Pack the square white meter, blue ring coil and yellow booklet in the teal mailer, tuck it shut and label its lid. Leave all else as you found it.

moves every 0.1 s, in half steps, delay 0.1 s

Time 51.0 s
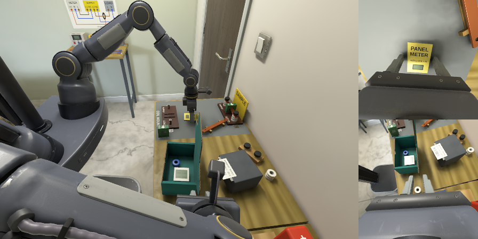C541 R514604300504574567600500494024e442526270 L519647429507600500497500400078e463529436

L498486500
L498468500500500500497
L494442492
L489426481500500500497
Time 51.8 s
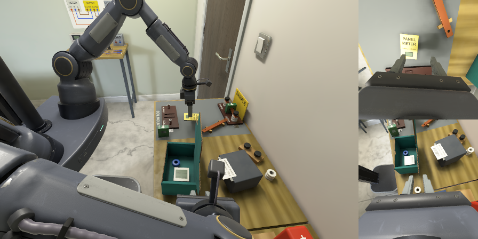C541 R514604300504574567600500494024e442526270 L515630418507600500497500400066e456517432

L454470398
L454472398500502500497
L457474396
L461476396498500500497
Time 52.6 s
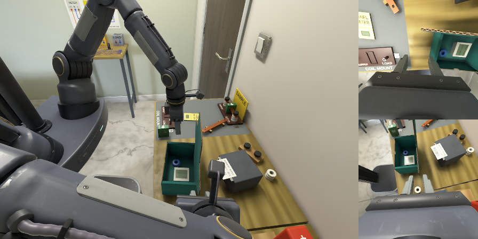C541 R514604300504574567600500494024e442526270 L500620375507600500497500400054e449508409

L503494388
L503494388498500500497
L503494392
L504494404498500500497
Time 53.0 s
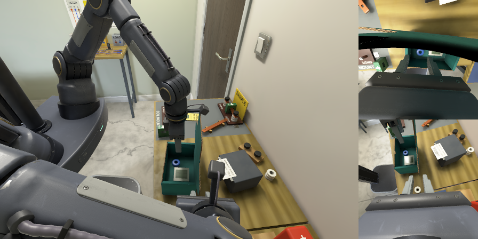C541 R514604300504574567600500494024e442526270 L501619351507600500496500400048e450513395

L501496426
L500498456500500498497
L499498480
L500498492500500500497
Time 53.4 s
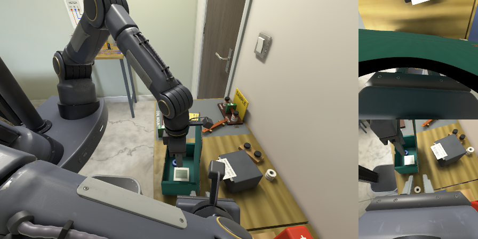C541 R514604300504574567600500494024e442526270 L502619337507600500496500400042e450518384

hold
L498498502498500500497
hold
L498498502500500498497
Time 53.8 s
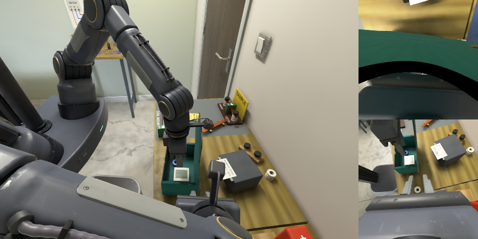C541 R514604300504574567600500494024e442526270 L502619337507600500496500400036e450518384

hold
L500498502500500500497
hold
L498498504500500500497
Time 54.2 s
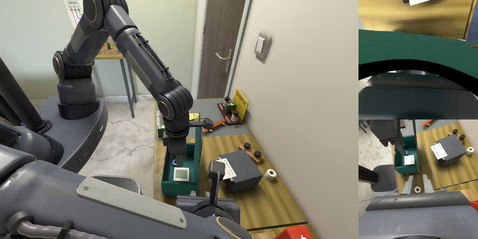C541 R514604300504574567600500494024e442526270 L502619337507600500496500400030e450518384

hold
L498498502500500500497
hold
L498500502500500500497
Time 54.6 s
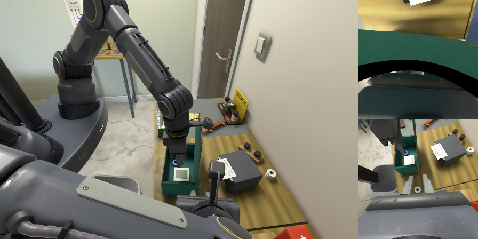C541 R514604300504574567600500494024e442526270 L502619337507600500496500400024e450518384

hold
L498498502500500500497
hold
L498498502498500500497
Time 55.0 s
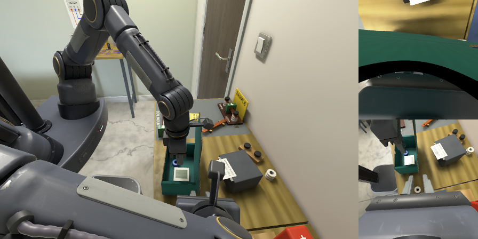C541 R514604300504574567600500494024e442526270 L502619337507600500496500400018e450518384

hold
L498498502500500500497
hold
L498500502500500500497
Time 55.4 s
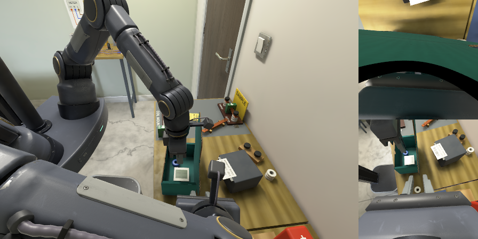C541 R514604300504574567600500494024e442526270 L502619337507600500496500400012e450518384

hold
L498498502500500500497
hold
L498498504500500498540
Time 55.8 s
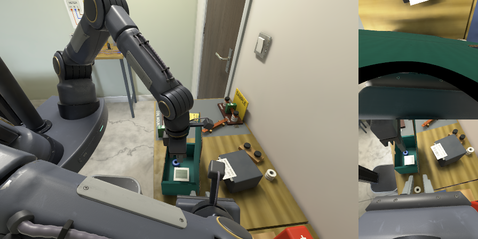C541 R514604300504574567600500494024e442526270 L502619337507600500496500400001e450518384

L497500516500500498540
L497498532500500500540
L497500558500500500540e506484542
L498500580498500500540e506478556
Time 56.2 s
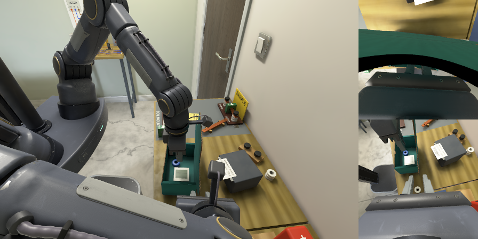C541 R514604300504574567600500494024e442526270 L502619341507600500496500400023e450517385

L496500600498500500540e501474564
L495500608500500500537
L501506610
L507510608
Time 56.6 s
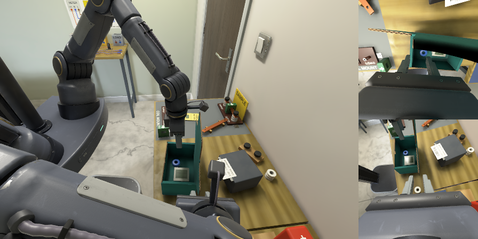C541 R514604300504574567600500494024e442526270 L502619360507600499496500400050e450512398

L515516607
L521520603
L525524603
L527524603
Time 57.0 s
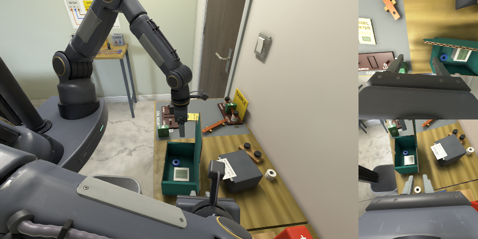C541 R514604300504574567600500494024e442526270 L506623382507600499496500400078e451511410

L527522603
L528522601
L526522601
L526524601
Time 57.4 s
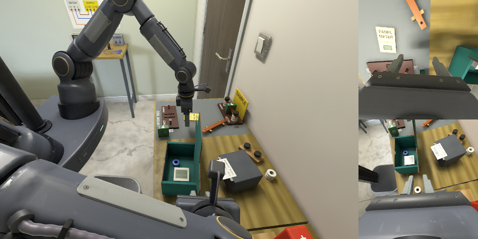C541 R514604300504574567600500494024e442526270 L512628403507600499496500400078e454514422

L528526601500498500500
L526530595
L521540579
L513552559
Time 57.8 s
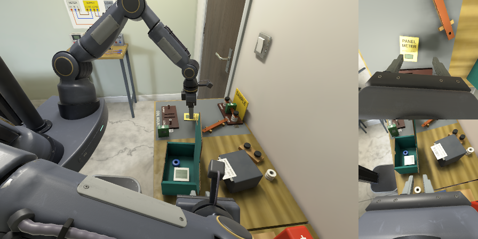C541 R514604300504574567600500494024e442526270 L517634423507600499497499400078e457520432

L507556532
L501552512
L498536502
L498518502
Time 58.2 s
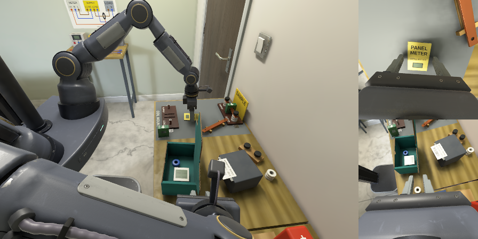C541 R514604300504575567600500494024e442526270 L519645428507600499497500400078e462528436

L500506502
hold
hold
hold
L498500500500500500497
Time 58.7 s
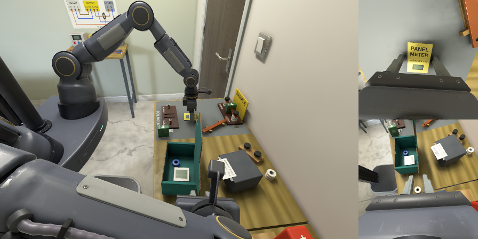C541 R514604300504574567600500494024e442526270 L519647429507600500497500400078e463529436

hold
hold
hold
hold
L498500500500500500497
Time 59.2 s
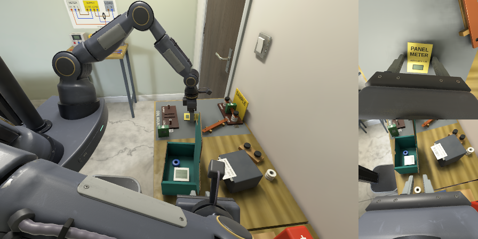C541 R514604300504574567600500494024e442526270 L519647429507600500497500400075e463529436

hold
L498500500500500498497
hold
L498500500500500500497
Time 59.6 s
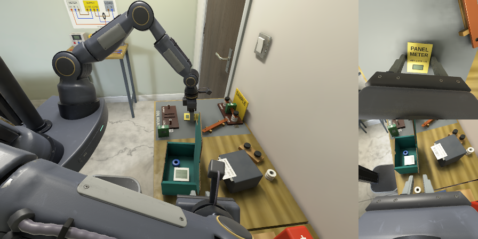C541 R514604300504574567600500494024e442526270 L519647429507600500497500400069e463529436

hold
L498500502500500500497
hold
L498500502500500500497
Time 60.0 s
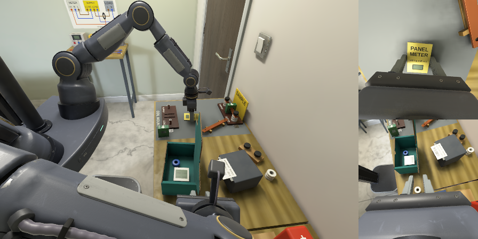C541 R514604300504574567600500494024e442526270 L519647428507600500497500400063e463529436

hold
L500500500500500500497
hold
L498500500500500500497
L498492500
L498478502500500500497
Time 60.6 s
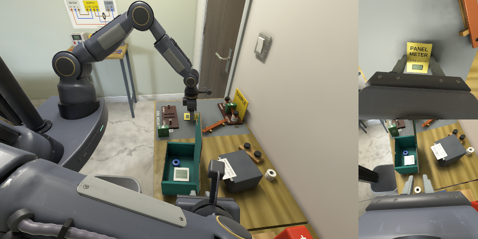C541 R514604300504574567600500494024e442526270 L519647429507600500497500400059e463529436

L498456498
L494434490
L487424469
L474434447
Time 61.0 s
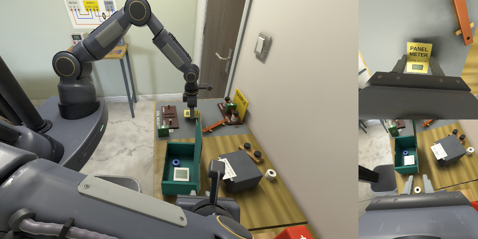C541 R514604300504575567600500494024e442526270 L519639428507600500497500400059e460524436

L465450422
L460464408
L456472402
L454472400
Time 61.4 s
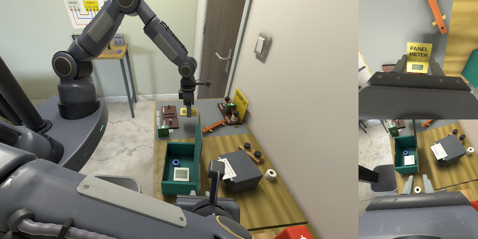C541 R514604300504574567600500494024e442526270 L512628413507600500497500400059e454514428

L455472396
L459472396e484480453
L465478396
L475482395498502500500
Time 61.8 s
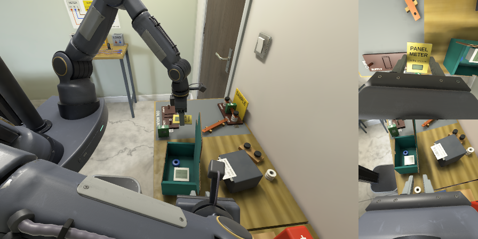C541 R514604300504574567600500494024e442526270 L504623392507600500497500400059e450509417

L485486389
L497490390
L501494386500500500500
L503496386
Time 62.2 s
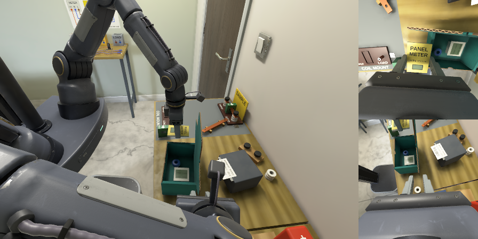C541 R514604300504574567600500494024e442526270 L501620370507600499496500400059e449509405

L503494390
L505494396
L504494410
L503496438
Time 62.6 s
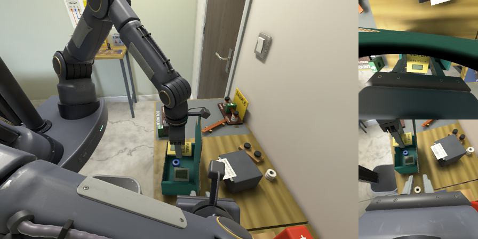C541 R514604300504574567600500494024e442526270 L502619346507600500496500400059e451515390

L500496466
L499498486
L498498496
hold
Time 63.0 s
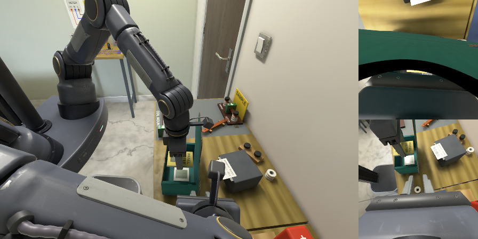C541 R514604300504574567600500494024e442526270 L502618337507600500496500400059e451518385

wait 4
L498498504
hold
hold
hold
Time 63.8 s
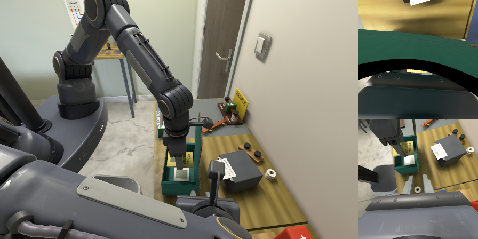C541 R514604300504574567600500494024e442526270 L502618337507600500496500400059e451518385

L502514504
L506534504
L508560502
L508574502
L504572502
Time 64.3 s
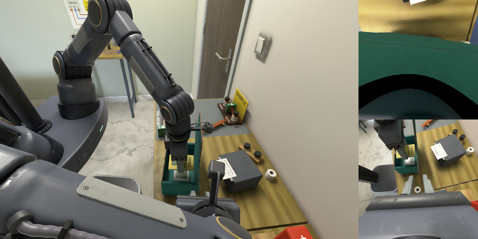C541 R514604300504574567600500494024e442526270 L503625337507600500496500400059e453522383

L500558502
L498536502
L498516502500500500510
L498504502
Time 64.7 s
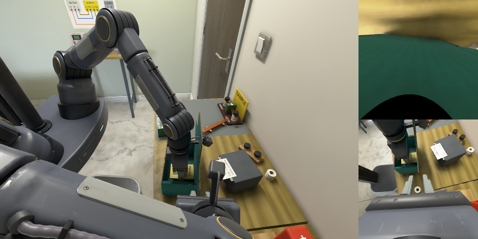C541 R514604300504574567600500494024e442526270 L504638337507600500496500400059e457529380

hold
hold
hold
hold
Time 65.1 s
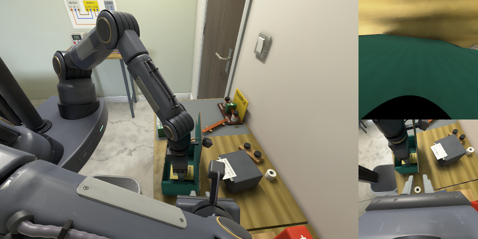C541 R514604300504574567600500494024e442526270 L504638337507600500496500400069e457530380

L498496502
L496482502
L494464502
L490440504500504498500
L488424507500508498497
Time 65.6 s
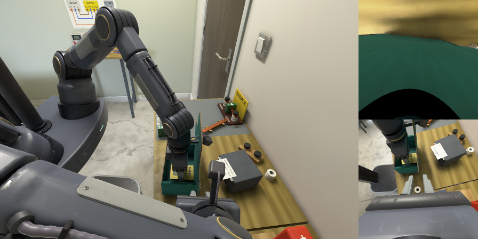C541 R514604300504574567600500494024e442526270 L504635337507600500496500400069e456527381

L489426516498516500500
L491442526498524500500
L492460534498532498497
L492470536498536498500
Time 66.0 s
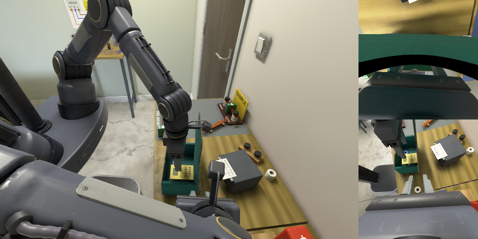C541 R514604300504574567600500494024e442526270 L502621340508600498486499401066e452518387

L494474538498538498497
L494476540498540498500
L492476538498540500497
L492476538498540500500
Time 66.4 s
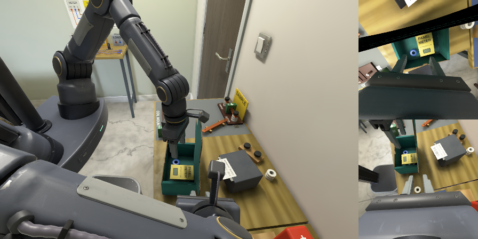C541 R514604300504574567600500494024e442526270 L501616347508600495460498409060e451513397

L494474538498540498497
L494476538498538498500
L494476538498538498497
L496474540498538498500
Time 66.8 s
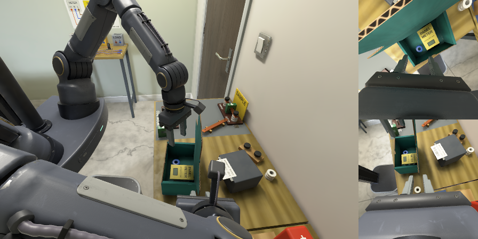C541 R514604300504574567600500494024e442526270 L500611354507599491435498424054e450509407

L506470546498538498497
L520464553498538498500
L535462560498538498497
L545464558498538498500
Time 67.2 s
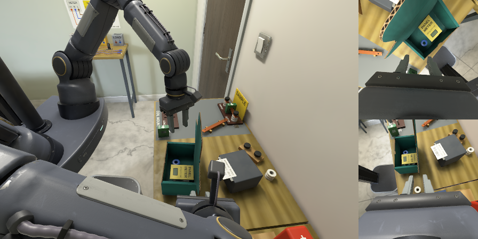C541 R514604300504574567600500494024e442526270 L501605363506599488417498444048e449508418

L544476548498540498497
L539488534498540498500
L531500523498540498497
L529504517498540498500
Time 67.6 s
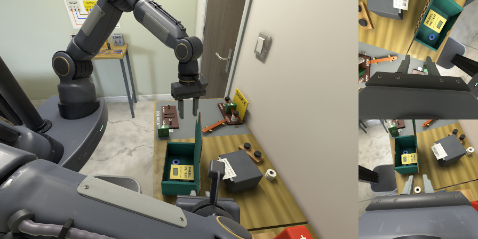C541 R514604300504574567600500494024e442526270 L510600373503599485405499469042e451511426

L525506515498538498497
L523504513498534498500
L518504511498526498497
L510502506498516500500
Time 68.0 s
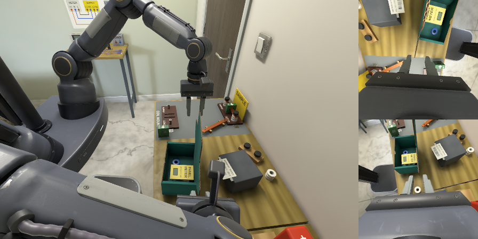C541 R514604300504574567600500494024e442526270 L516601376500599483400499496036e456516429

L504500504500508500497
hold
L498498500500502498497
hold
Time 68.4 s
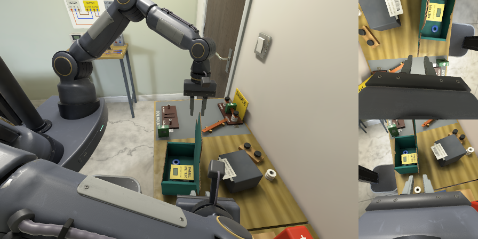C541 R514604300504574567600500494024e442526270 L518601377499599483400499504030e457518429

L498498502500500500497
hold
hold
hold
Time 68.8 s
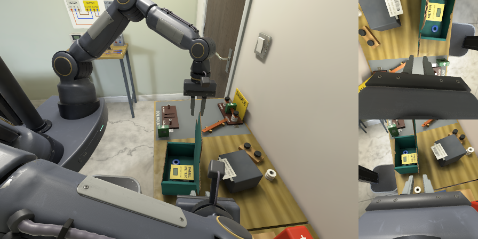C541 R514604300504574567600500494024e442526270 L518601377499599483400500504024e457518429

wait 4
R500504506500498498497 L498506500500500500497
R499510512 L498514498
R501518520 L498526496
R501522526 L498534496
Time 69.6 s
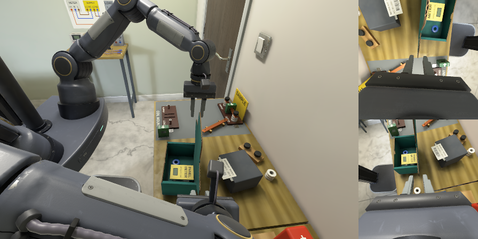C541 R514606301504574567600500495024e442526270 L518603376499599483400499504023e458519429

R501526528 L498536496
R499526528 L498534496
R499520520 L496526496
R499512514500500500500 L496516498
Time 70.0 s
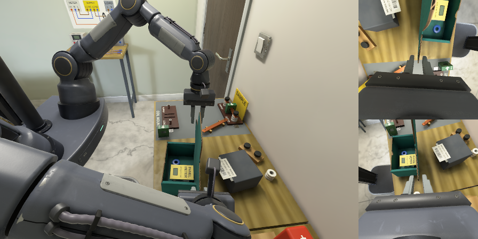C541 R515611307504574567600500495021e444528271 L518611375499599483400499504021e460521428

L498506498498500500497
R498500504500500500497
L498498500
hold
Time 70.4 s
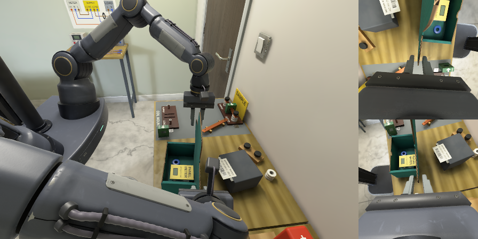C541 R515613308503574567600500495021e445529271 L518612375499598482400499504018e461523428

L498498502500500498497
R498498500500500500497
L498498502500500500497
R498498502500500500497
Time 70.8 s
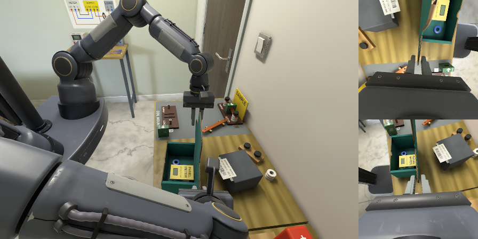C541 R515613308503574567600500495015e445529271 L518612375499598482400500504012e461522428

L498500500500500500497
R496498502500500500497
L498498500500500500497
R498498500500500500497 L498498502
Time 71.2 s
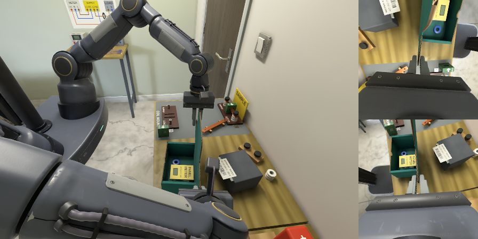C541 R515613308503574567600500495008e445529271 L518613375499598482400500504003e461522428

L498498502500500500497
R498498502500500500497
hold
L498498502500500500507
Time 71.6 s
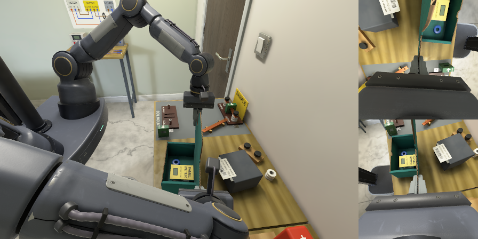C541 R515613308503574567600500495001e445529271 L518613375499598482400500504002e461522428

R496498504500504500507 L494498504500496500500
R492498508500512500500 L490498506500488500500
R487498513500522500500 L484498507500478500500e492490508
R485498519500530500500 L480498509500472500500
R483498525500534500500 L478498509500466500500
